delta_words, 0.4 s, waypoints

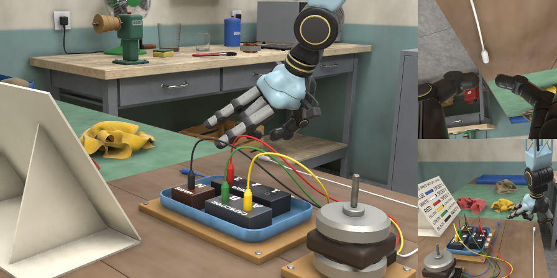R 122 280 1106, -29 88 37, -89 -10 -45, 23, tips 0 -24 158, 30 125 157, 0 22 160, -30 125 157. Base. Camera 333, 0 25 97, 100 -1 0

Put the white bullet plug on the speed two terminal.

R down 49 near 1t500499499i500500500m500500500r500500500 B500500500
